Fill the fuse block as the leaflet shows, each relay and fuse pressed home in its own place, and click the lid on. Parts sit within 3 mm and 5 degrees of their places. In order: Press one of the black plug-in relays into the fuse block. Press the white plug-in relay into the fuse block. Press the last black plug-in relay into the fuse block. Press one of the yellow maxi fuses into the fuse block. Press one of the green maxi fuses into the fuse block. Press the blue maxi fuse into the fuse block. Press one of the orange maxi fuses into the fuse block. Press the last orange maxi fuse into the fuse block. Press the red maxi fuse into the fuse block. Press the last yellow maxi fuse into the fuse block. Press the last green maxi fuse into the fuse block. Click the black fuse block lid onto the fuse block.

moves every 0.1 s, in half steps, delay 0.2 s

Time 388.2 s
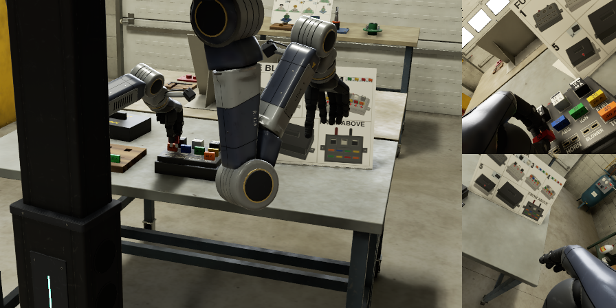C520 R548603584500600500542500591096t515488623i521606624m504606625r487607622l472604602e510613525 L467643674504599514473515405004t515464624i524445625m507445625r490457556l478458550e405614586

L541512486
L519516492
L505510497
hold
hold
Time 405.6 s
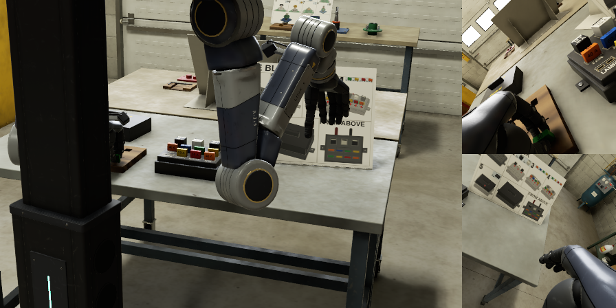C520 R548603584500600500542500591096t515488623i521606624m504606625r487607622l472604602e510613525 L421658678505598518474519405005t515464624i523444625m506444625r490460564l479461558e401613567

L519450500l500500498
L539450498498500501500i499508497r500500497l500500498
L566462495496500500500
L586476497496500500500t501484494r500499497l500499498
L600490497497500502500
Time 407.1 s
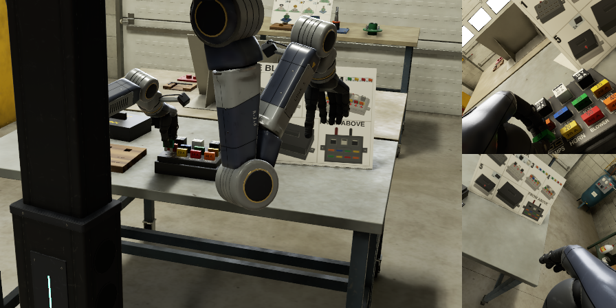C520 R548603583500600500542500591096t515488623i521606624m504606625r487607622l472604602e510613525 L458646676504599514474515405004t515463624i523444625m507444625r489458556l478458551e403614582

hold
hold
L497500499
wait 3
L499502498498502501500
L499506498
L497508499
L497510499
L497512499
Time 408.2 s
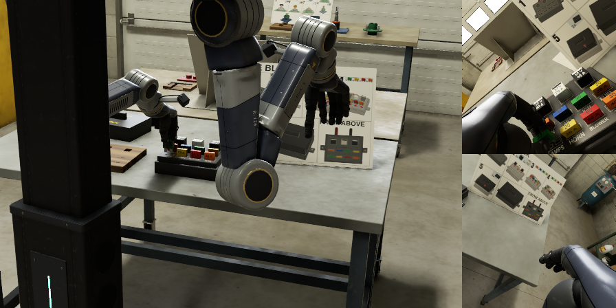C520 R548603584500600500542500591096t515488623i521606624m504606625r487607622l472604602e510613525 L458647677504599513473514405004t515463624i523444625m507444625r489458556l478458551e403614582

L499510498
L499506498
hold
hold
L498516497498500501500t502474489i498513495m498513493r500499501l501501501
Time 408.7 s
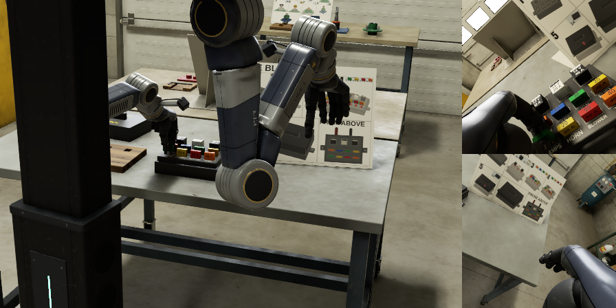C520 R548603583500600500542500591096t515488623i521606624m504606625r487607622l472604602e510613525 L458649677504599514473514405004t515463624i523444625m507444625r489458556l478458551e403614582

L498526497t505461478i496520491m498520488
L498530497t506459476i495521490m498521487r500499500
L497532495496500500500t506458475
L495532496t507458475i495521489l500500499
hold
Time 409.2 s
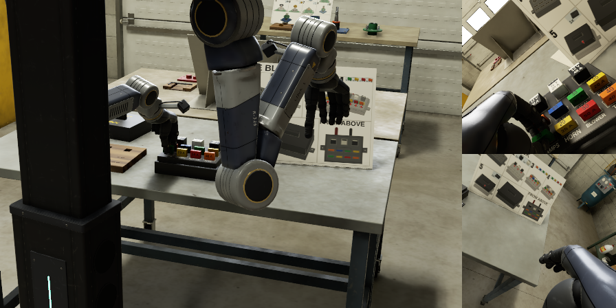C520 R548602583500600500542500591096t515488623i521606624m504606625r487607622l472604602e510613525 L458651677504599514473515405002t514463624i524445625m506445624r490457557l478459552e403614582

L496514498
L497502499497502502500
L497498499498502501500
L497496499500500500500
hold
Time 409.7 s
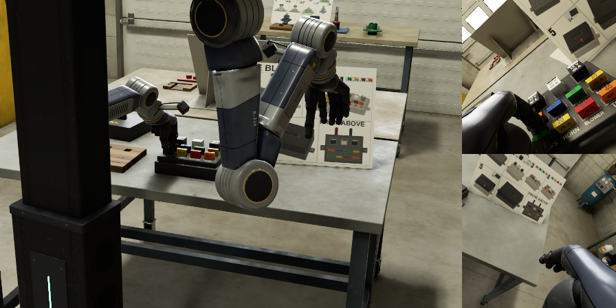C520 R548603583500600500542500591096t515488623i521606624m504606625r487607622l472604602e510613525 L458652677504599513472513405002t515463624i523445625m507445624r490457556l478459551e403615581

hold
Lt503477490i498511495m498511494
L497500499t500501500i500501500m500501500
Lt500501500i500499500m500499500
Lt500502500i500497500m501497500
Lt500502500i500497500m501496500
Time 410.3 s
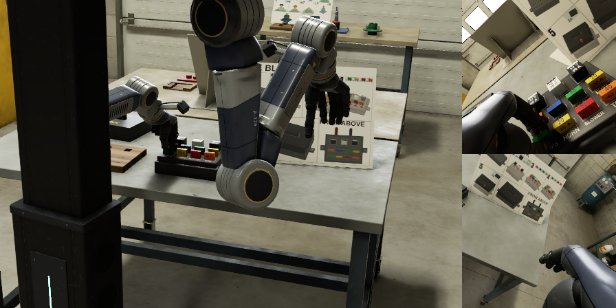C520 R548603583500600500542500591096t515488623i521606624m504606625r487607622l472604602e510613525 L458651677504599513472514405006t515465624i523444625m507445625r490457556l478459551e403614581

hold
L500496500
L500480500m500496500
L498460501t500504500i500497500m500492500r500501501l500501501
L493442507t500506500i500493500m499490500r500500503l501502503
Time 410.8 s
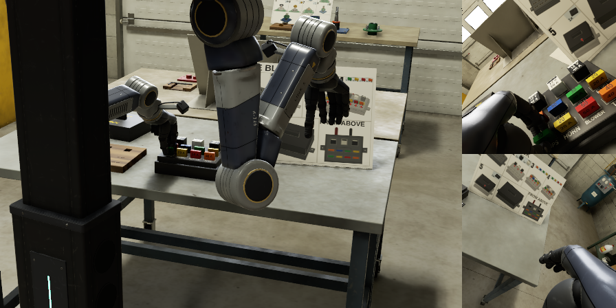C520 R548603583500600500542500591096t515488623i521606624m504606625r487607622l472604602e510613525 L457650677504599513473514405011t515467624i523441625m508442625r490457556l478459551e403615582

L481432519m499494501r500502506l501501505
L462440541498502501500t500503500r500501503l501501503
L445456562497504502500r500503504l500500502
L433476577496504500500r500502503l500500502
L427490583497506499500r500501503
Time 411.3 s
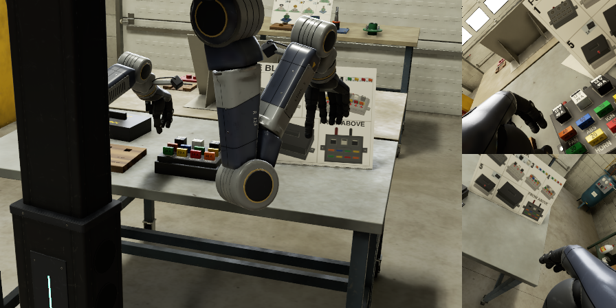C520 R548603583500600500542500591096t515488623i521606624m504606625r487607622l472604602e510613525 L450635685503599512471512405024t515473624i523434625m506433625r490459562l478461555e407614590

L425496582497506502500i501499500r500500502
L425496582497506502500l500500502
L426496581497506502500r500499502e490476576
L426498581498504501500
L426500581498504501500l501500501
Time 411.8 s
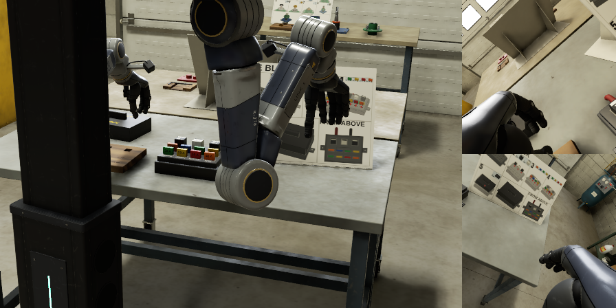C520 R548603584500600500542500591096t515488623i521606624m504606625r487607622l472604602e510613525 L430634708502600507465508406025t515473624i524433625m506433625r490460565l478461558e408609608

L430502579498504501500
L437510569498502501500
L449520554498502501500
L469524532
L487522513
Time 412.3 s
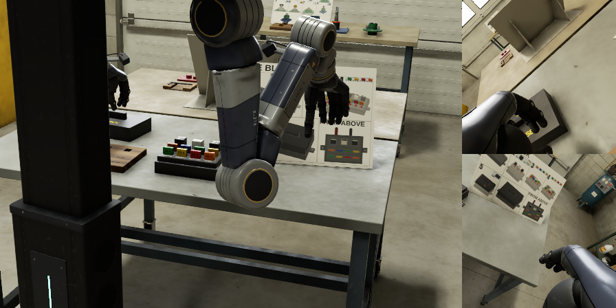C520 R548603584500600500542500591096t515488623i521606624m504606625r487607622l472604602e510613525 L413636727502600505463505407025t515473624i524433625m506433625r490460566l479461559e404601624

L497512502
hold
hold
L501500497
hold
hold
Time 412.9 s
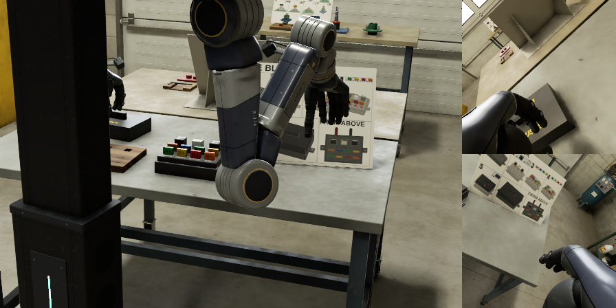C520 R548603584500600500542500591096t515488623i521606624m504606625r487607622l472604602e510613525 L410640731502600505462505408025t515473624i524433625m506433625r490460566l479461559e402598628

hold
L503498498
hold
hold
hold
B503502500
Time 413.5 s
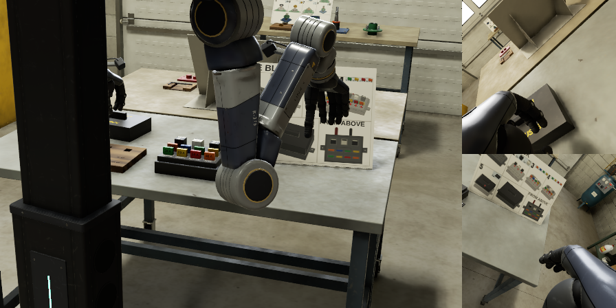C520 R548603584500600500542500591096t515488623i521606624m504606625r487607622l472604602e510613525 L411640731502600505462505408025t515473624i524433625m506433625r490460566l479461559e402598628

B513509500
B526518499
B537526498
B541529499
B539527499
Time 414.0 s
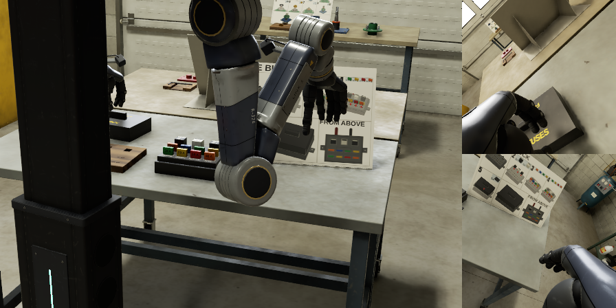C520 R546602593500600501543499590096t515488623i521606624m504606625r487607622l472604602e508613536 L410638741501600505462506408025t515473624i524433625m506433625r490460566l479461559e400598641

B531521499
B518512499
hold
hold
hold
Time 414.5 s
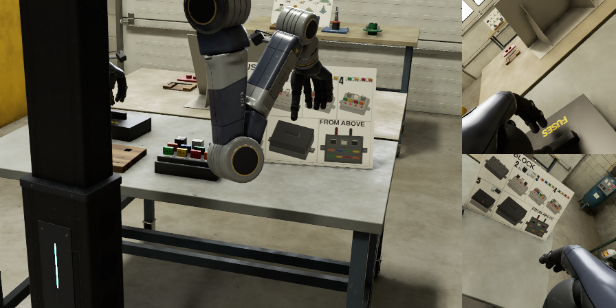C520 R543603613500600500543500590096t515488623i521606624m504606625r487607622l472604602e504613553 L407641760502600504462505408025t515473624i524433625m506433625r490460566l479461559e398598656

hold
hold
hold
hold
hold
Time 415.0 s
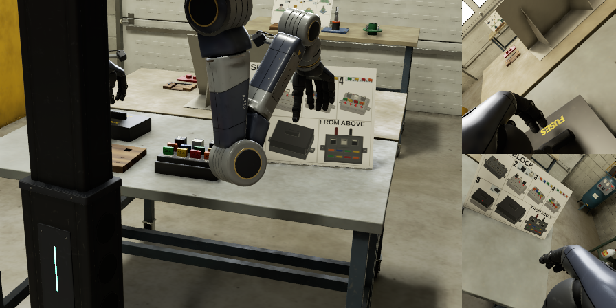C520 R543603611500600500543500590096t515488623i521606624m504606625r487607622l472604602e505613552 L407640759502600505462505408025t515473624i524433625m506433625r490460566l479461559e398597657

hold
hold
L500526500t500499500i500501500m500501500
L499552503500502500500t501494499i499503499m500504499r500500498l500500499
L500552500t500499500i500501500m500501500r500500499l500501500
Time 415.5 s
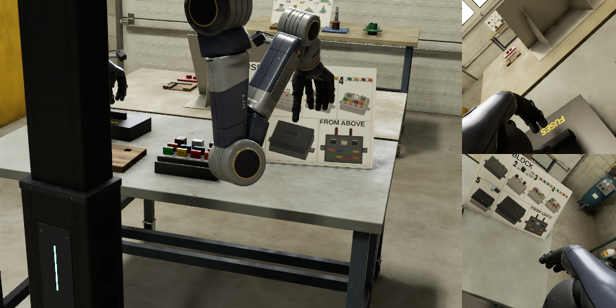C520 R543602611500600500543500590096t515488623i521606624m504606625r487607622l472604602e505613552 L407642759502600505462505408025t515473624i524433625m506433625r490460566l479461559e398598657

L499536498t500495499i499503499m500503499r500500499l500500499
L500522496t500500501i500502501m500503501r500500501l500500501
L500512496t500498500i500504500m500504500
Lt500498500i500504500m500505500
Lt500496500i500505500m500499500
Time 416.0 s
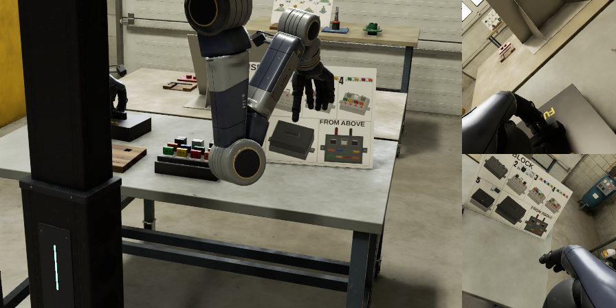C520 R543603611500600500543500590096t515488623i521606624m504606625r487607622l472604602e505613552 L407651759502600505461505408017t515469624i524437625m506438626r490460566l478461559e398598657

Li500504500m500498500
Lt500501500i500501500m500501500
L499496498t500494498i499503498m500506498r500500499l501500499
L501480497t501487496i499506498m499509497r500500497l501500497
L501458494t502483494i499508497m499509496
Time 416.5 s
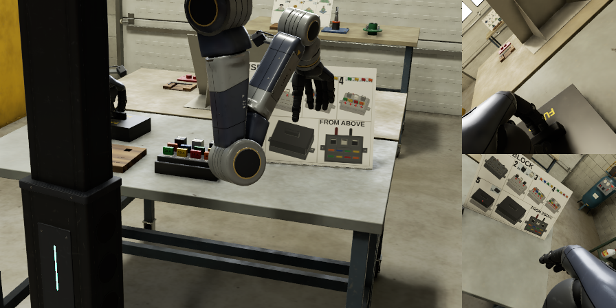C520 R543603611500600500543500590096t515488623i521606624m504606625r487607622l472604602e505613552 L407651759502600505461505408013t515467624i524440626m507439625r490460566l478461560e398598657

L512430485m499507497r500500497l501500497
L524412470500498500500t501483494i499509497m500508497r500500497
L543420448500496500500r500500497l500500498
L560440430500496500500r500500497l500500498
L569464419500496500500t502484494i498508497r500500497l500500498
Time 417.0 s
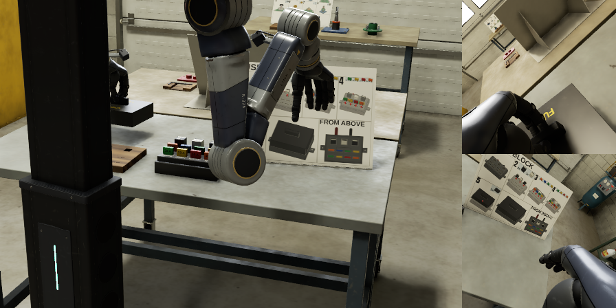C520 R543602611500600500543500590096t515488623i521606624m504606625r487607622l472604602e505613552 L412634753502600505462506407009t515465624i524442625m506441625r490460561l479461555e400601652

L572482416499496498500
L573492414497496499500r500499498l500499498
L575494413498496501500
L575494413500496500500
L575494413499494498500r500499498l500499499
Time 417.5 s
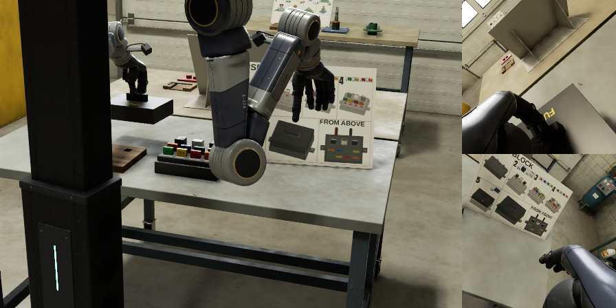C520 R543603611500600500543500590096t515488623i521606624m504606625r487607622l472604602e505613552 L432629731501600505466505406009t515465624i524441625m507441625r490459558l479460552e404610635

L573494414
L573494414500496500500
L570496414500496500500r499498499l500499500
L572496416500496500500
L572494416498496501500
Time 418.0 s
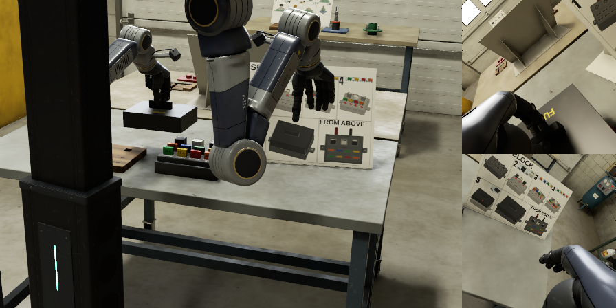C520 R543603611500600500543500590096t515488623i521606624m504606625r487607622l472604602e505613552 L453628707501600506471506405009t515465624i524441625m507441625r490458556l478459551e404613622

L572494416
L568498420499498498500
L560502430499498498500
L541516450
L521532470
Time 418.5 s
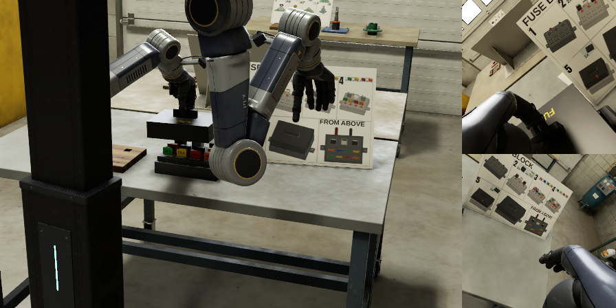C520 R543603611500600500543500590096t515488623i521606624m504606625r487607622l472604602e505613552 L472628686501600505473506404009t515465624i524441625m507441625r490457556l478458551e405614619

L507536486
L502528496
L499514498
L497502499
hold
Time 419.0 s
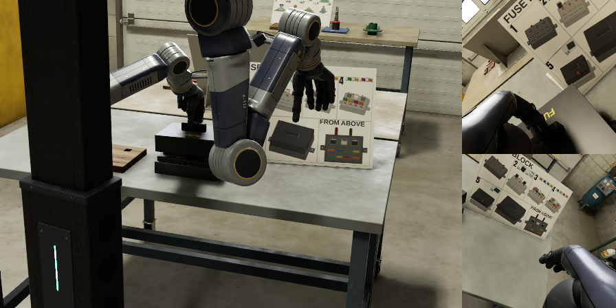C520 R543603611500600500543500590096t515488623i521606624m504606625r487607622l472604602e505613552 L475635682501600505473505404009t515465624i524441625m507441625r490457556l478458551e404614617

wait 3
L497498499
hold
L497498499
hold
hold
L497504499502500503500
L500512500503500505500
L500516500
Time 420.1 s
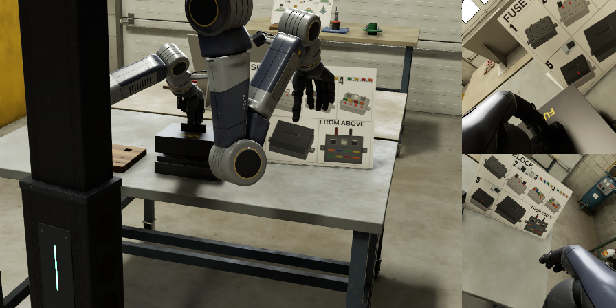C520 R543603611500600500543500590096t515488623i521606624m504606625r487607622l472604602e505613552 L475635682501600505473505404009t515465624i524441625m507441625r490457556l478458551e404614617

L499516498501502502500
L497516499
L497516499
L497510499
hold
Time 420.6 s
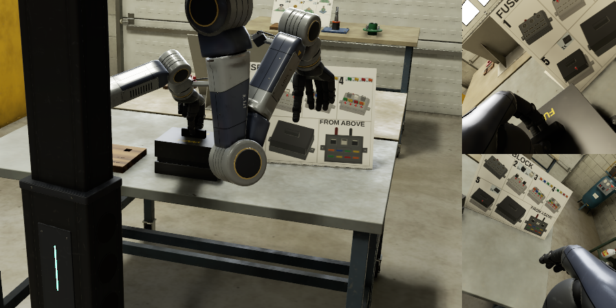C520 R543603611500600500543500590096t515488623i521606624m504606625r487607622l472604602e505613552 L475640683498600506472506404009t515465624i524441625m507441625r490457556l478458551e403614616

hold
hold
L498508497t503473489i498514495m499514493r500500501
L498516497t506460478i496521490m498521488
L499518498t506459477i496521490
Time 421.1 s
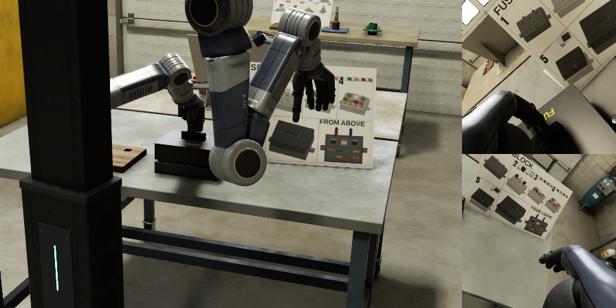C520 R543603611500600500543500590096t515488623i521606624m504606625r487607622l472604602e505613552 L475642682498600506472506404009t516465624i524442625m507442625r490457556l478458551e403614615

L498520497497500499500t506458476i494522490m498521488r500500499
L498522497497500502500i494521490
Li496522490
L494512499
L496500500498500501500
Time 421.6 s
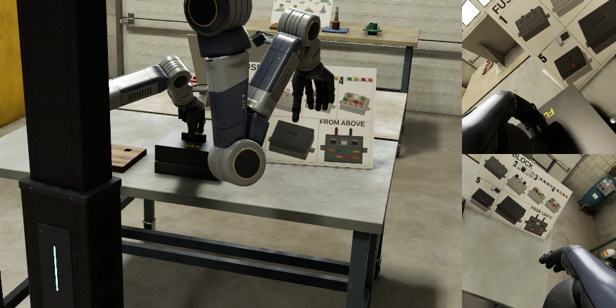C520 R543603610500600500543500590096t515488623i521606624m504606625r487607622l472604602e505613552 L475643682499600507473506404007t515465623i524443625m505442624r490457556l478458551e403614615

L496496500500498500500
L496494500
hold
hold
L496498500t503477491i498511496m500511495
Lt500501500i500501500m500501500
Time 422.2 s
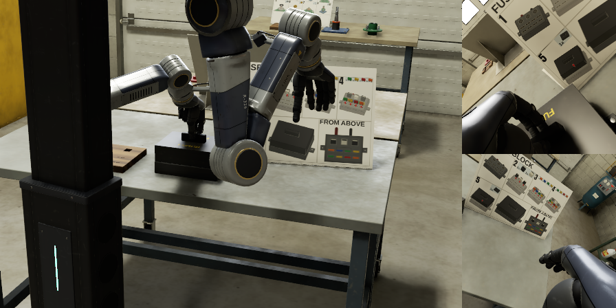C520 R544603611500600500543500590096t515488623i521606624m504606625r487607622l472604602e505613552 L475643682499600506473506404008t515465624i523442625m505442625r490457556l478458551e403614615

Lt500501500i500499500m500499500
Lt500502500i500498500m500498500
L497498499t500502499i500496499m500496499
L497494499t500507500i500492500m500492500r500501502l500501501
L499484498t500509500i500492500m501492500r500503503l501502505
L499472498t500506500r500502506l500501503
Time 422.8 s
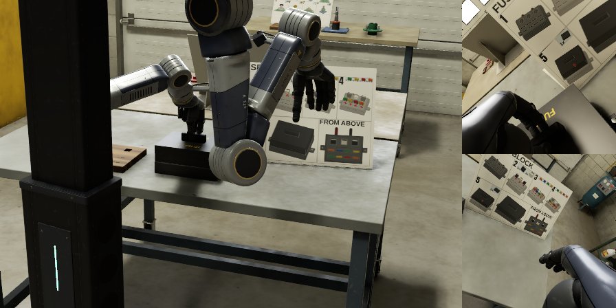C520 R543603611500600500543500590096t515488623i521606624m504606625r487607622l472604602e505613552 L475642683499600506473506404016t515469624i523439625m505438625r490457556l478458551e403614615

L497458495t500502500r500501503l501502503
L496446491r500500502l501502503
L495442482r500500502
L491444472
L488452467r500500502l500500502
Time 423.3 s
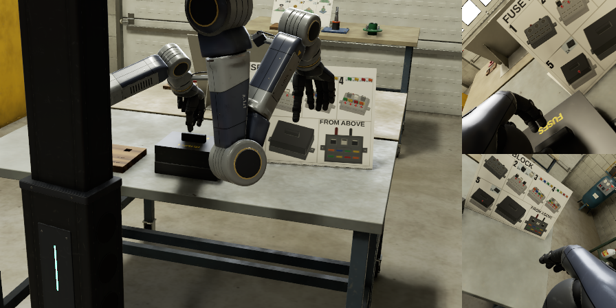C520 R543603611500600500543500590096t515488623i521606624m504606625r487607622l472604602e505613552 L475632681499600507473506404029t515476624i523432625m506431625r490460562l479461557e405614618

L487462465r500500502
L490474470r500500502
L492484481r500500502l500499501
L495492492
hold
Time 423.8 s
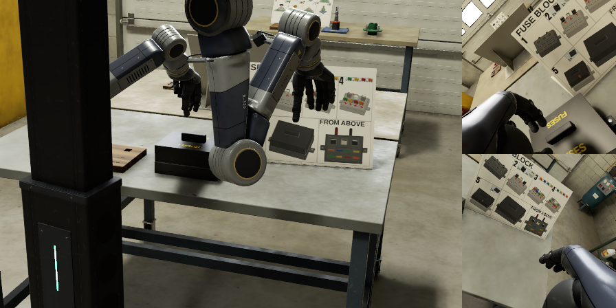C520 R543603611500600500543500590096t515488623i521606624m504606625r487607622l472604602e505613552 L473622674499600507473506404029t515476624i523432625m506431625r490460565l478462559e405614618

hold
hold
hold
hold
hold
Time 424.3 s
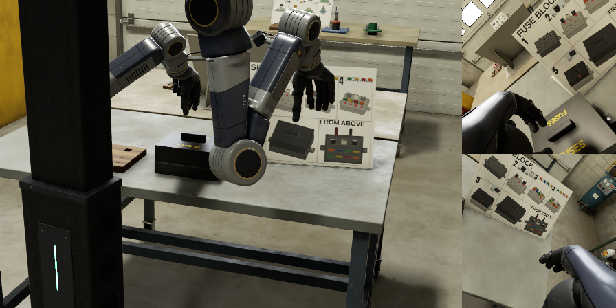C520 R543603611500600500543500590096t515488623i521606624m504606625r487607622l472604602e505613552 L472621673499600506473506404029t515476624i523432625m506431625r490460566l478461560e405614618

hold
hold
hold
hold
hold
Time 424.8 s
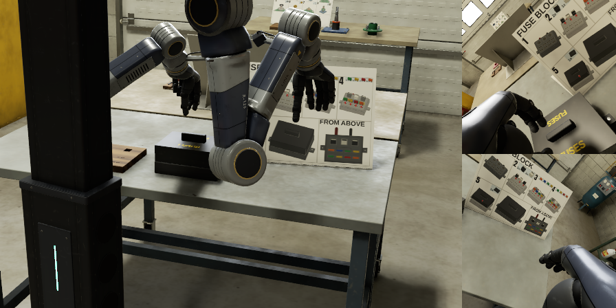C520 R543603611500600500543500590096t515488623i521606624m504606625r487607622l472604602e505613552 L472621673499600506473506404029t515476624i523432625m506431625r490460566l478461560e405614618

done
